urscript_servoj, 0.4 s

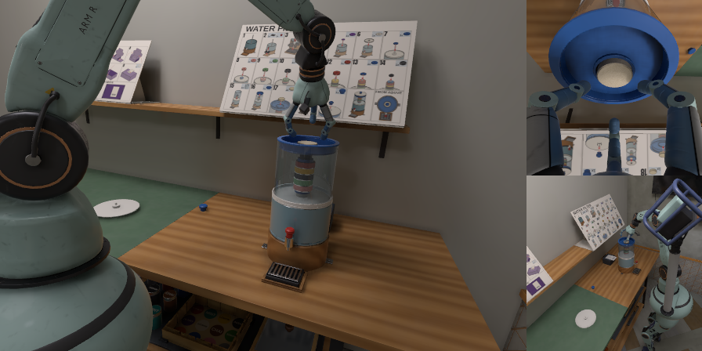R joints 39 16 95 30 48 -119, 501 -292 389, 48 4 -88, 39 89 25, 77, tips 0 -47 146, 40 23 147, -40 23 147. Torso joints 314. Base. Camera -274 -437 484, 90 32 -29, 35 -94 5
servoj([0.6811, 0.2867, 1.6508, 0.5294, 0.8296, -2.0716])
rq_move(118)
set_thumb([0.000, -0.047, 0.146])
set_index([0.040, 0.023, 0.147])
set_middle([-0.040, 0.023, 0.147])
set_torso([0.314])
set_base([0.000, 0.000, 0.0000])

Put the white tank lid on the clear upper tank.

servoj([0.6832, 0.2796, 1.6318, 0.5196, 0.8531, -2.0572])
set_index([0.040, 0.024, 0.146])
set_middle([-0.039, 0.023, 0.146])
